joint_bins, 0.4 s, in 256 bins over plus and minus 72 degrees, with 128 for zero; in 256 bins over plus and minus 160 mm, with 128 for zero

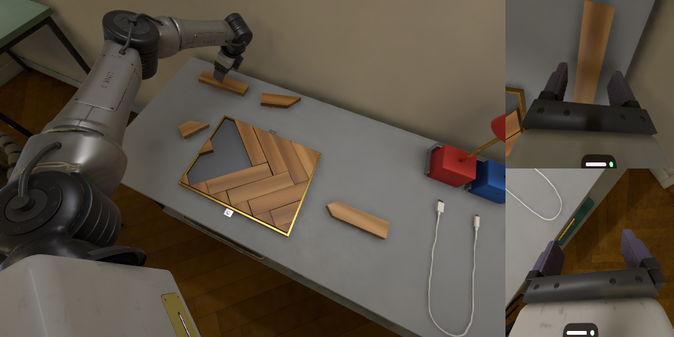R joints 20 78 -27 135 -127 78 61, 415 -385 166, 48 -7 -88, -16 -99 0, 94. L joints 83 63 -107 56 -100 79 119, 495 686 73, -21 32 -92, 85 53 -1, 66. Torso joints 282. Base. Head 56 63. Camera 195 52 651, 25 37 -89, 83 -56 0

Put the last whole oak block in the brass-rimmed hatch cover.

128 128 128 128 128 128 128 255 127 128 128 127 128 127 128 179 128 128 128 128 128 128
